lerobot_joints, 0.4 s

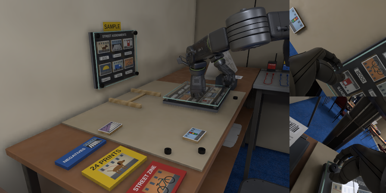R joints 90 37 -117 103 121 -73 -112, 363 -131 60, 0 0 -100, -96 26 0, 27, tips 12 20 104, 20 58 105, 5 59 106, -8 34 56, -18 33 50. L joints 91 68 -110 118 91 -60 149, 430 207 100, 13 -79 -61, 15 -59 79, 14, tips 13 -26 104, 20 -52 105, 6 -53 106, -8 -34 55, -18 -33 50. Torso joints 723. Base. Camera 133 1096 394, 51 -79 -32, -84 -54 -2
{"right_j1.pos": 89.8, "right_j2.pos": 37.2, "right_j3.pos": -116.6, "right_j4.pos": 103.2, "right_j5.pos": 121.4, "right_j6.pos": -73.3, "right_j7.pos": -111.6, "right_grip.pos": 33, "right_thumb_x.pos": 12.5, "right_thumb_y.pos": 19.6, "right_thumb_z.pos": 104.3, "right_index_x.pos": 19.7, "right_index_y.pos": 58.2, "right_index_z.pos": 105.1, "right_middle_x.pos": 5.0, "right_middle_y.pos": 59.1, "right_middle_z.pos": 105.7, "right_ring_x.pos": -8.2, "right_ring_y.pos": 33.8, "right_ring_z.pos": 55.6, "right_little_x.pos": -17.7, "right_little_y.pos": 33.1, "right_little_z.pos": 49.9, "left_j1.pos": 90.6, "left_j2.pos": 67.9, "left_j3.pos": -109.6, "left_j4.pos": 118.2, "left_j5.pos": 91.3, "left_j6.pos": -60.5, "left_j7.pos": 148.9, "left_grip.pos": 17, "left_thumb_x.pos": 12.8, "left_thumb_y.pos": -25.9, "left_thumb_z.pos": 104.3, "left_index_x.pos": 20.2, "left_index_y.pos": -52.4, "left_index_z.pos": 105.0, "left_middle_x.pos": 5.7, "left_middle_y.pos": -52.7, "left_middle_z.pos": 105.5, "left_ring_x.pos": -8.5, "left_ring_y.pos": -33.9, "left_ring_z.pos": 55.3, "left_little_x.pos": -18.0, "left_little_y.pos": -32.9, "left_little_z.pos": 50.2, "t1.pos": 722.8, "forward.pos": 0.0, "left.pos": 0.0, "turn_left.pos": 0.0}

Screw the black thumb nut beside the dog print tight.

{"right_j1.pos": 90.7, "right_j2.pos": 36.8, "right_j3.pos": -118.6, "right_j4.pos": 103.1, "right_j5.pos": 122.2, "right_j6.pos": -72.0, "right_j7.pos": -112.5, "right_grip.pos": 17, "right_thumb_x.pos": 12.5, "right_thumb_y.pos": 25.6, "right_thumb_z.pos": 104.3, "right_index_x.pos": 19.8, "right_index_y.pos": 52.0, "right_index_z.pos": 105.2, "right_middle_x.pos": 4.9, "right_middle_y.pos": 51.0, "right_middle_z.pos": 105.0, "right_ring_x.pos": -8.2, "right_ring_y.pos": 33.8, "right_ring_z.pos": 55.6, "right_little_x.pos": -17.6, "right_little_y.pos": 33.1, "right_little_z.pos": 50.0, "left_j1.pos": 90.6, "left_j2.pos": 67.9, "left_j3.pos": -109.6, "left_j4.pos": 118.2, "left_j5.pos": 91.3, "left_j6.pos": -60.5, "left_j7.pos": 148.9, "left_grip.pos": 17, "left_thumb_x.pos": 13.1, "left_thumb_y.pos": -25.6, "left_thumb_z.pos": 104.3, "left_index_x.pos": 20.2, "left_index_y.pos": -52.5, "left_index_z.pos": 105.1, "left_middle_x.pos": 5.5, "left_middle_y.pos": -53.2, "left_middle_z.pos": 105.5, "left_ring_x.pos": -8.5, "left_ring_y.pos": -34.1, "left_ring_z.pos": 54.9, "left_little_x.pos": -17.8, "left_little_y.pos": -33.0, "left_little_z.pos": 50.3, "t1.pos": 723.0, "forward.pos": 0.0, "left.pos": -0.1, "turn_left.pos": 0.0}
